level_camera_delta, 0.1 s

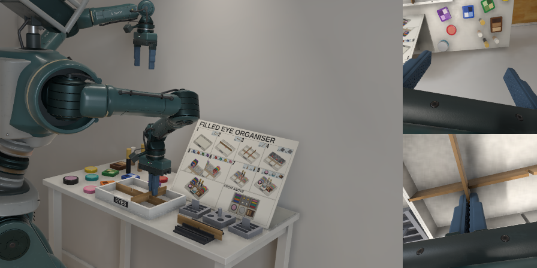R -128 559 1471, 0 100 0, -79 0 62, 3. L -210 152 1757, 0 100 0, -56 0 83, 110. Base. Camera 604, 2 23 97, 100 -7 0

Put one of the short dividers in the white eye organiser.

R500502500500500500497
